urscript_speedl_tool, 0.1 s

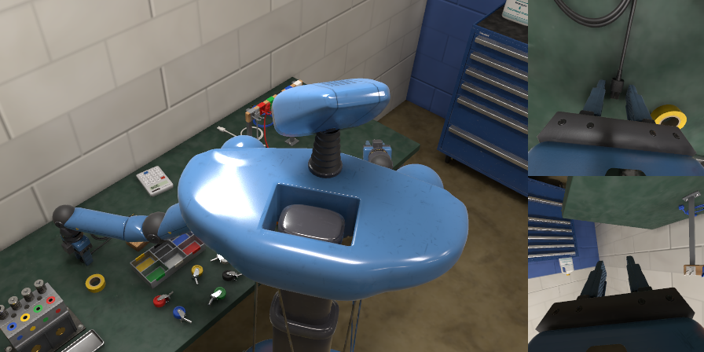R 394 1293 1494, 9 39 92, -100 6 7, 38. L -643 1498 1142, 2 100 3, 80 0 -60, 39. Base. Camera 1512, -1 70 72, 100 1 0

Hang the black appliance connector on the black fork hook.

speedl(in_tool([0.000, 0.000, 0.000, 0.00, 0.00, 0.00]), a=5) # right
rq_move(152) # right
speedl(in_tool([0.006, 0.004, 0.005, -0.01, 0.00, 0.09]), a=5) # left
rq_move(255) # left
set_base([0.000, 0.000, 0.00])
